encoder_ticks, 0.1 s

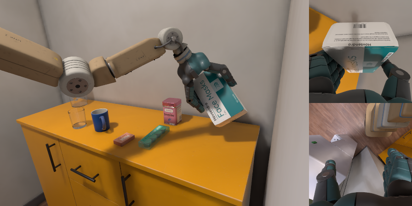R joints -18 144 141 114 -37 -47, 291 -336 248, 0 0 -100, 0 100 0, 156, tips 0 -96 181, 43 93 184, 14 93 184, -14 93 184, -43 93 184. L joints 43 32 67 -151 72 -22, 777 412 192, 62 1 -78, 73 -38 57, 117, tips 0 73 182, 43 -69 184, 14 -69 184, -14 -69 184, -43 -69 184. Torso joints 618. Camera 423 -220 396, 18 93 -32, 97 -21 -8
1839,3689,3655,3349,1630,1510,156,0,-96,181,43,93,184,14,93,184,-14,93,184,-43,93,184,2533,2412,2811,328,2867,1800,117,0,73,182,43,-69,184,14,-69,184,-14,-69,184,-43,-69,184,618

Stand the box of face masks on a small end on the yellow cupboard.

1839,3688,3655,3348,1630,1511,156,0,-96,181,43,93,184,14,93,184,-14,93,184,-43,93,184,2506,2414,2854,318,2854,1721,102,0,66,183,43,-64,184,14,-64,184,-14,-65,184,-43,-64,184,618
